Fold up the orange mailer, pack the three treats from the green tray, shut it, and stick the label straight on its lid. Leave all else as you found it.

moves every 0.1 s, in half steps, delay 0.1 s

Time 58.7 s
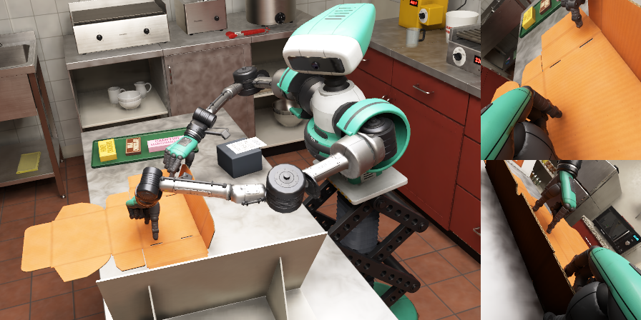C528 R437703606472593476456466417030t515516624i515578625m506543574r490540566l479539560e495664714 L427707548498600500547501412048t511497625i514413628m506455563r490457556l478458551e518666520

R467492475505464502500
R472492471503464503500e470498467
R477490467502464504500
R481488462500464504500
R485488456499466503500
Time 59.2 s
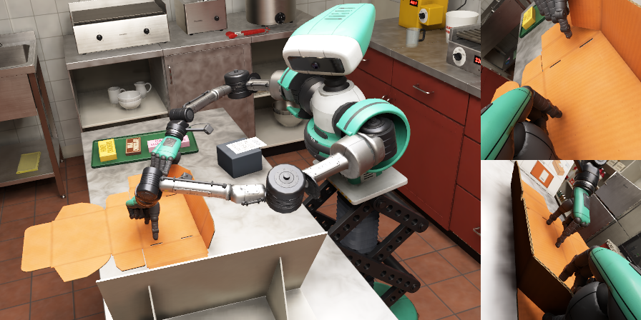C528 R431700599479594473483469406031t516515624i515578625m506543574r490540566l479539560e487664705 L427707548498600500547501412048t511497625i514413628m506455563r490457556l478458551e518666520

R490490448499468503500
R500494441501470502500t498502500
R510500439504474500500
R520504441507478501500
R529510448512482501500t500503499e482490458
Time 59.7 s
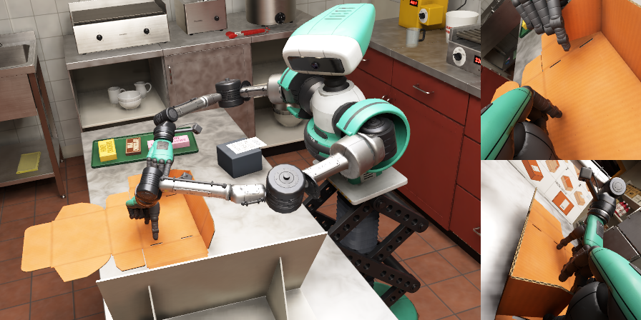C528 R432697586486594468511470405031t514515625i515578625m506543574r490540566l479539560e480667691 L427707548498600500547501412048t511497625i514413628m506455563r490457556l478458551e518666520

R537514455517486504500e483482466
R539514463517490504500t501503500
R541520473516492502500
R528516483
R511510491504498500500
